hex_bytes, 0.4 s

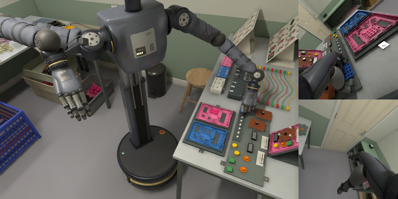R -267 475 504, 0 100 0, 51 0 -86, 96, tips 15 -12 123, 21 106 124, 4 106 125, -13 107 122, -28 104 102. L 492 930 852, 0 100 0, 47 0 88, 36, tips 15 -11 112, 15 -82 113, 6 -44 74, -10 -40 66, -21 -39 60. Base. Camera 1740, -5 68 73, 100 7 0

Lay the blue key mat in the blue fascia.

800800800800800800000800800800800800800800800800800800800800800800800800800800800800B798117A47C38118517BE800800800800800800800800800800800800
